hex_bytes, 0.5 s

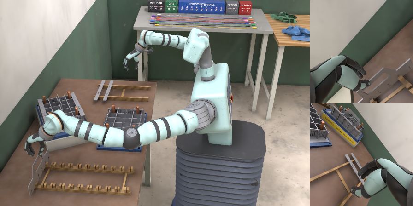R -131 934 1910, 0 100 0, -98 0 -21, 31, tips 13 17 104, 18 61 105, 3 61 105. L -485 965 1185, -9 100 0, 100 9 -2, 14, tips 12 -26 105, 18 -52 105, 4 -53 105. Base. Camera 1105, 0 52 85, 100 0 0

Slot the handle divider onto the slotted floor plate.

8008008008008008009CF8008008008008008008008008007F2823956800800800D26800800800800800800800800800800800800
